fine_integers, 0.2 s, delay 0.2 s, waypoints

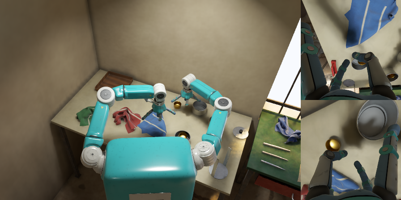R 608 -269 108, 12 -2 -99, -99 3 -12, 26, tips 0 -20 123, 93 0 112, 0 20 123, -93 0 112. L 397 -72 199, 0 0 -100, 98 18 0, 13, tips 0 13 123, 96 0 109, 0 -13 123, -96 0 109. Base. Camera -710 22 1460, 71 -3 -71, -4 -100 0
60832,-26922,10850,-21386,21968,-1433,2627,0,-1975,12309,9250,0,11180,0,1992,12290,-9252,0,11179,39687,-7158,19855,20121,24061,0,1257,0,1298,12312,9596,0,10863,0,-1299,12306,-9605,0,10858,0,0,0

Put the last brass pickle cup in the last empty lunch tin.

63272,-23203,7471,-22245,20944,-1433,2600,0,-1984,12308,9543,0,10877,0,2004,12286,-9545,0,10875,39664,-7179,19853,20125,24062,-5,1175,0,1244,12331,9565,0,10892,0,-1332,12321,-9604,0,10836,4,-2,5
